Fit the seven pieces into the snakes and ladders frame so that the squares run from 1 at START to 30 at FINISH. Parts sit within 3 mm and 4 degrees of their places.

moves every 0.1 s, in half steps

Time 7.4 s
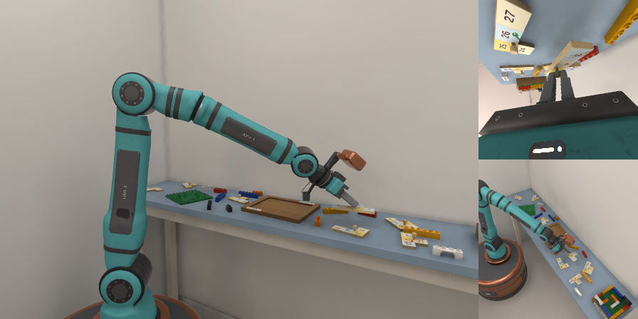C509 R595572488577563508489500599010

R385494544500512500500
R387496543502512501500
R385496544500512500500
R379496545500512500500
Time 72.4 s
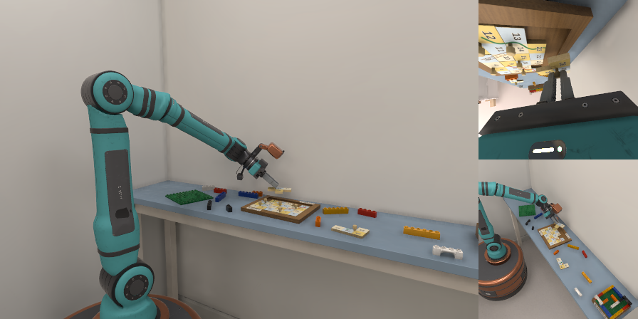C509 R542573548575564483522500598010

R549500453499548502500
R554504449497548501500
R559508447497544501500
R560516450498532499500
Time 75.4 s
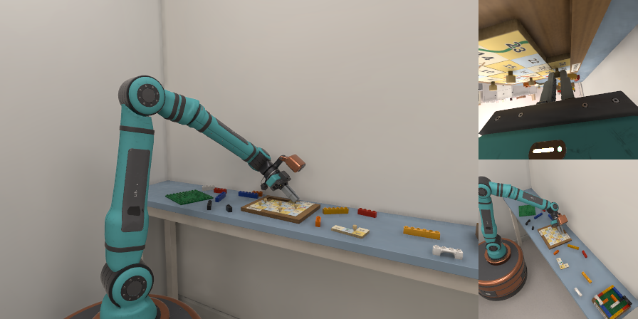C509 R559584535563564457556500583010

hold
hold
hold
hold
R496484500
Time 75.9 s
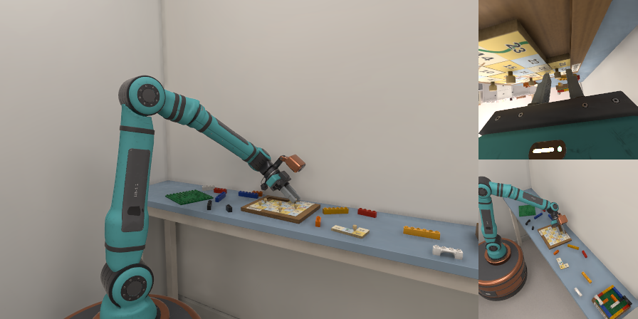C509 R559584535563564457556501583030

R496470498
R505448482500504500500
R517438459500508500500
R535446428500520500500
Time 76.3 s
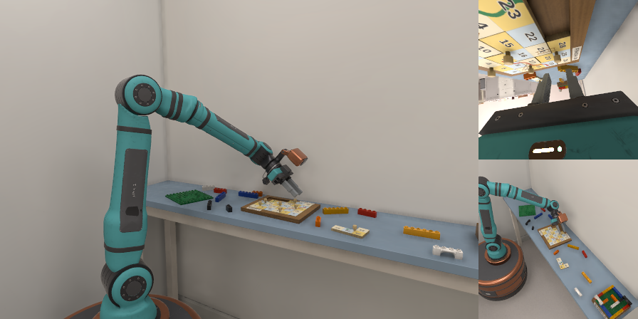C509 R561576531562564455558501581030

R546464407500532500500
R556482394498544499500
R556492392498548499500
R555496391498548499500
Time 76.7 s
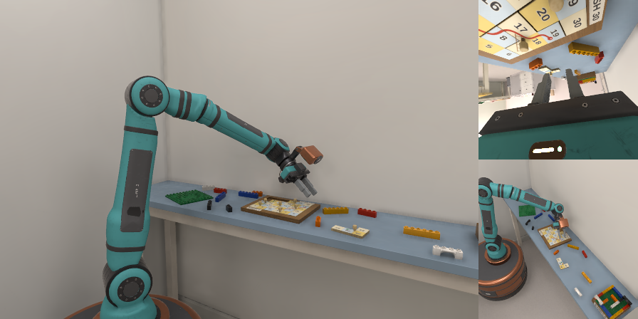C509 R570573513549564441577501564030

R552498392499548497500
R554496393498548499500
R554498393498550499500
R554498393498550499500
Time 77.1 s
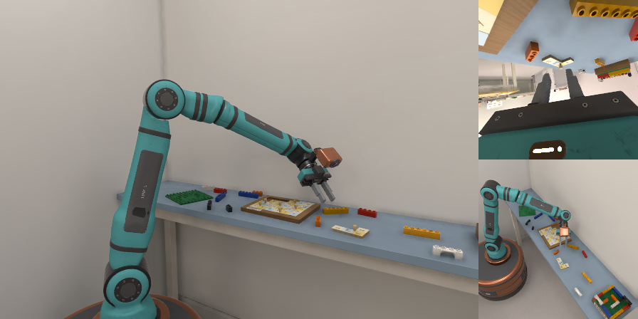C509 R580573495530564430592500540030

R551500394496548498500
R549506397498546499500
R546512404498542499500
R536520422498530499500
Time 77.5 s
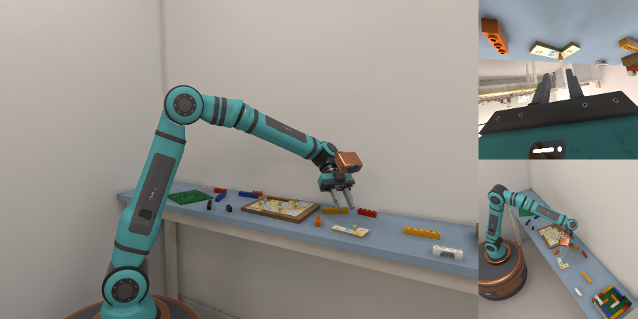C509 R589574477510564424599500513030

R522522446498516499500
R509516471
hold
hold
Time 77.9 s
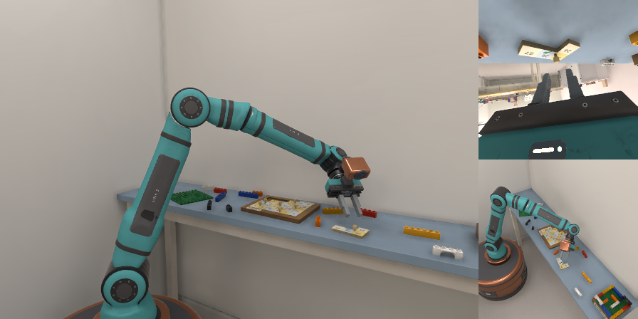C509 R592577472507564423600500509030

hold
R499506497
R500516491
R501532485
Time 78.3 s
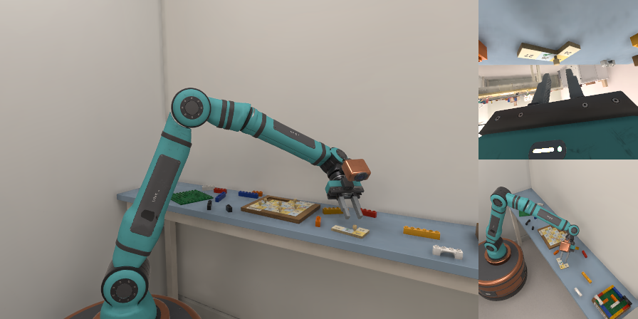C509 R592579471507563423600500509030

R501540480
R500536482
R500524487
R497510492
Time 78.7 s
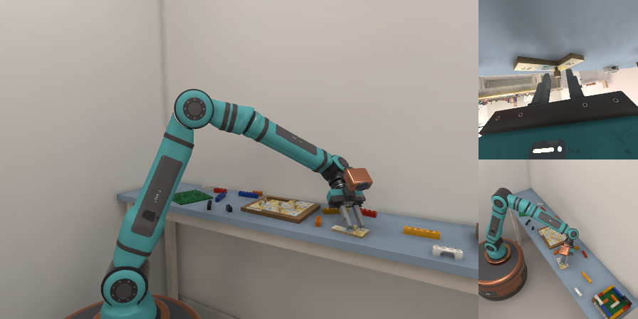C509 R592586468507563423600500509030

hold
hold
R498496499500500500470
hold
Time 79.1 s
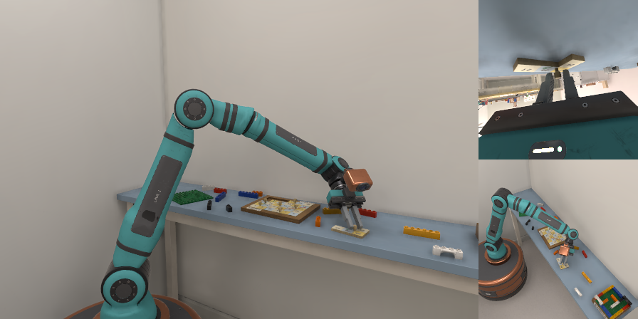C509 R592586468507563423600500509011

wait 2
R497496501
R497492501
R498484499
R498474499
